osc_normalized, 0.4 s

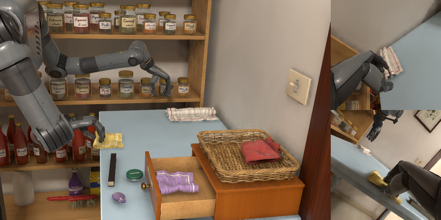R 316 132 20, 58 1 -82, 82 4 58, 0, tips 17 35 124, 24 51 125, 6 51 126, -13 48 121. L 586 344 126, 0 -1 -100, -99 -12 0, 40, tips 16 -19 123, 26 -75 125, 6 -76 125, -15 -76 121. Base. Camera 342 -1144 630, 17 92 -36, 99 -16 4

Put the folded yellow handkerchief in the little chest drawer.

[0.014, -0.002, 0.068, -0.002, 0.007, 0.000, 1.00, 0.000, 0.008, -0.001, -0.001, -0.006, -0.002, 0.000, 0.000, 0.000, 0.000, 0.000, 0.000, 0.000, 0.000, 0.000, 0.000, 0.000, 0.000, 0.15, 0.000, 0.000, 0.000, 0.000, 0.000, 0.000, 0.000, 0.000, 0.000, 0.000, 0.000, 0.000, 0.000, 0.000, 0.000]
